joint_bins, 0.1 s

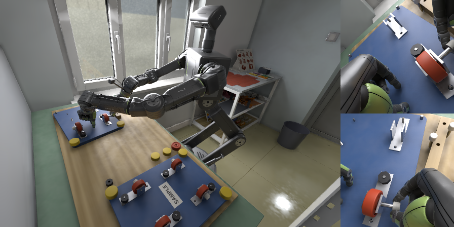R joints 60 4 -69 82 27 -90 138, 555 73 58, 26 56 -79, 52 -77 -37, 1, tips 11 38 123, 15 62 125, 7 45 63, -10 43 56, -22 42 51. L joints 68 19 -58 43 86 -63 -49, 650 138 41, 1 0 -100, -50 87 -1, 14, tips 15 -26 125, 15 -67 126, 6 -44 74, -9 -40 66, -21 -39 59. Torso joints 341. Base. Camera 364 882 565, -16 -84 -52, -99 14 8

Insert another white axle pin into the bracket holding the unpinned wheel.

129 126 128 125 128 129 127 0 128 128 128 128 128 128 128 128 128 128 128 128 128 128 128 128 128 128 128 128 128 128 42 128 128 128 128 127 127 128 128 128 128 128 128 128 128 128 128 128 128 128
